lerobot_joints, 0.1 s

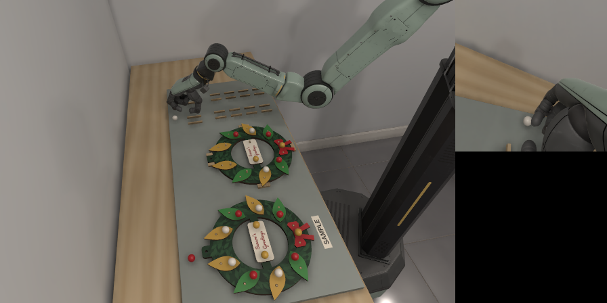R joints -8 27 86 -4 -75 6, 748 100 925, 2 0 -100, 100 4 2, 14, tips 22 33 129, 23 79 130, 8 52 89, -13 48 79. Torso joints 688. Base. Camera 309 901 1636, 23 -65 -72, -95 -30 -3
{"j1.pos": -7.9, "j2.pos": 26.9, "j3.pos": 85.6, "j4.pos": -3.6, "j5.pos": -74.7, "j6.pos": 5.6, "grip.pos": 12, "thumb_x.pos": 22.1, "thumb_y.pos": 33.3, "thumb_z.pos": 128.7, "index_x.pos": 23.3, "index_y.pos": 79.3, "index_z.pos": 130.4, "middle_x.pos": 8.3, "middle_y.pos": 52.5, "middle_z.pos": 89.3, "ring_x.pos": -13.3, "ring_y.pos": 48.3, "ring_z.pos": 79.4, "t1.pos": 687.8, "forward.pos": 0.0, "left.pos": 0.0, "turn_left.pos": 0.0}

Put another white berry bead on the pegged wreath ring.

{"j1.pos": -7.0, "j2.pos": 30.1, "j3.pos": 79.5, "j4.pos": -5.3, "j5.pos": -71.3, "j6.pos": 7.7, "grip.pos": 12, "thumb_x.pos": 22.1, "thumb_y.pos": 33.4, "thumb_z.pos": 129.5, "index_x.pos": 23.3, "index_y.pos": 78.9, "index_z.pos": 130.3, "middle_x.pos": 8.3, "middle_y.pos": 52.5, "middle_z.pos": 89.1, "ring_x.pos": -13.4, "ring_y.pos": 48.2, "ring_z.pos": 79.1, "t1.pos": 687.7, "forward.pos": -0.2, "left.pos": 0.0, "turn_left.pos": 0.0}
